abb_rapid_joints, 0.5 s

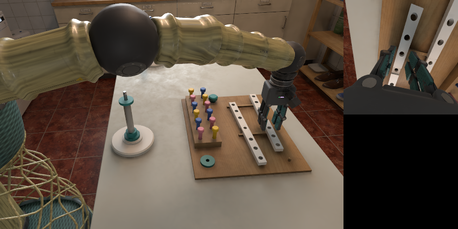R joints 105 0 37 45 -39 -69 122, 999 -12 47, 0 0 -100, -100 9 0, 36. Torso joints 588. Base. Camera 624 -602 573, 6 78 -62, 99 -10 -2
MoveAbsJ [105.1,0.1,37.2,44.8,-39.0,-69.1,122.3], vmax, fine, tool0;
g_MoveTo 35.7;
Set_torso [587.6];
Set_base [0.0,0.0,0.0];

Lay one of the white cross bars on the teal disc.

MoveAbsJ [104.7,0.0,37.0,44.8,-38.9,-68.7,122.3], vmax, fine, tool0;
g_MoveTo 0.0;
